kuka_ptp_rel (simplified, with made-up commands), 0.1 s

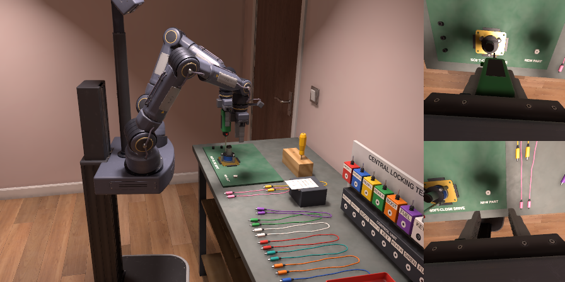R joints -19 33 7 92 -24 66 27, 464 -68 214, 0 0 -100, 18 -98 0, 50. L joints -21 23 1 103 -22 63 42, 421 115 221, 1 0 -100, 17 -99 0, 42. Torso joints 585. Base. Camera 271 -1690 830, 4 93 -36, 100 -4 1

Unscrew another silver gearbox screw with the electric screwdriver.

L: PTP_REL {A1 0.25, A2 -0.63, A3 -0.13, A4 1.09, A5 -0.12, A6 -0.55, A7 -0.15}
L: GRIP(31.8)
